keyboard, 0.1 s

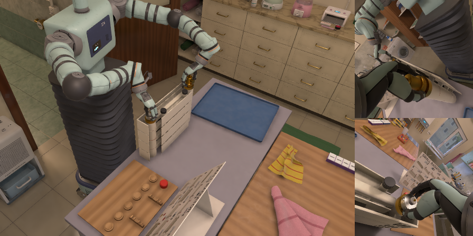R -84 866 915, 0 100 1, 59 1 -81, 35, tips 12 15 105, 20 63 105, 6 63 105. L 93 867 1158, 0 100 0, 83 0 55, 34, tips 13 -15 105, 20 -62 106, 5 -61 106. Base. Camera 1968, 3 69 72, 100 -4 0

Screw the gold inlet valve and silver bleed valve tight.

R> a1 thumb 0 -1 -1 index 0 1 0 middle 0 1 0 L> w1 e1 thumb 0 2 0 index 0 -2 0 middle 0 -2 0
